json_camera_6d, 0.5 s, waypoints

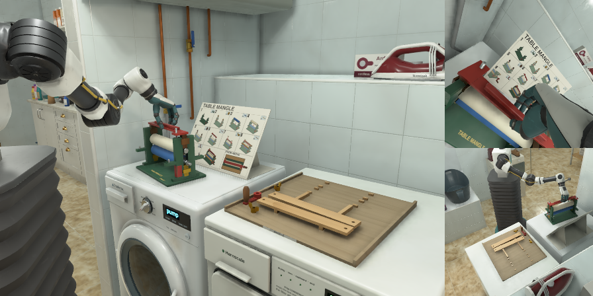R -232 -93 1342, 12 98 14, 76 -18 62, 22, tips 15 27 124, 22 64 125, 3 64 125, -13 60 121, -27 61 110. Base. Camera 1306, -2 -97 -26
{"arm": {"position": [-0.232, -0.093, 1.342], "rotation": [-0.633, -0.032, 0.774, 0.765, -0.185, 0.617], "gripper": 0.022, "thumb": [0.015, 0.027, 0.124], "index": [0.022, 0.064, 0.125], "middle": [0.003, 0.064, 0.125], "ring": [-0.013, 0.060, 0.121], "little": [-0.027, 0.061, 0.110]}, "base": [0.000, 0.000, 0.000]}

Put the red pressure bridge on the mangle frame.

{"arm": {"position": [-0.232, -0.093, 1.342], "rotation": [-0.632, -0.032, 0.774, 0.765, -0.185, 0.617], "gripper": 0.024, "thumb": [0.015, 0.025, 0.124], "index": [0.022, 0.066, 0.125], "middle": [0.004, 0.066, 0.125], "ring": [-0.013, 0.062, 0.121], "little": [-0.027, 0.063, 0.110]}, "base": [0.000, 0.000, 0.000]}
